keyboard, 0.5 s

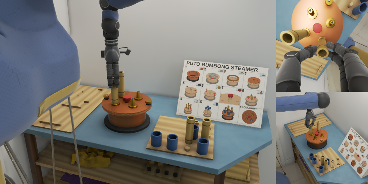R -114 470 1187, 2 100 -2, 9 -2 -100, 24, tips 0 -25 176, 15 22 177, -15 21 178. Base. Camera 696, 0 40 92, 100 0 0

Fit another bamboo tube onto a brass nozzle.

> z16 thumb 0 -12 1 index 0 12 1 middle 0 13 1
